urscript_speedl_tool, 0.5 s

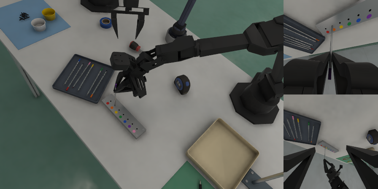R 18 544 603, 5 82 -58, 100 1 10, 66. L -7 589 384, -60 78 -15, 26 1 -96, 4. Camera 713, 11 84 53, 99 -14 0

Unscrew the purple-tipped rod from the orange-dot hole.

speedl(in_tool([0.000, 0.000, 0.000, 0.00, 0.00, 0.00]), a=5) # right
rq_move(0) # right
speedl(in_tool([-0.001, -0.002, 0.000, -0.94, -0.03, -1.13]), a=5) # left
rq_move(255) # left
